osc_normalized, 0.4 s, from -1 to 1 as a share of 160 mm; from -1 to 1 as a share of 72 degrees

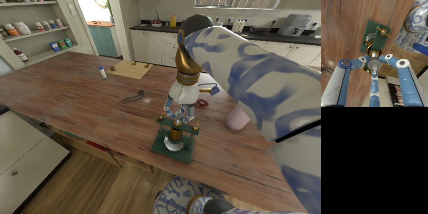R 288 202 244, -1 1 -100, -98 19 1, 26, tips 0 -20 147, 18 10 146, -19 12 146. Base. Head 20 46. Camera 16 179 557, 65 24 -72, 34 -94 0

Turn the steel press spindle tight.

[0.001, 0.001, -0.009, -0.011, 0.007, -0.667, 0.85, 0.000, 0.039, -0.023, -0.045, -0.022, -0.034, 0.039, -0.035, -0.033, 0.000, 0.000, 0.000, 0.000, 0.000]
